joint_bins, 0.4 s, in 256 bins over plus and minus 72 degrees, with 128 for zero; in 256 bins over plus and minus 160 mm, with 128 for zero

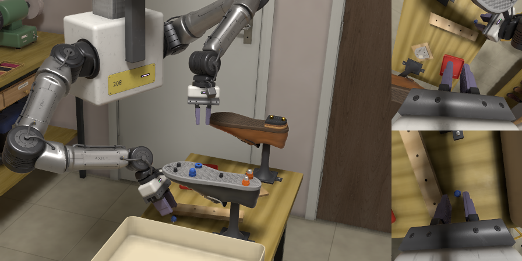R joints 59 54 -89 121 34 -57 55, 473 -191 46, 51 24 -83, 42 -91 0, 27. L joints 127 12 -123 114 105 -46 46, 442 -21 270, 18 -19 -96, -71 -70 0, 18. Torso joints 313. Base. Camera 1586 -1257 1004, -63 66 -42, 72 70 3

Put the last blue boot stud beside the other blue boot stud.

127 123 128 120 127 131 127 73 128 128 128 128 128 128 128 49 128 128 128 128
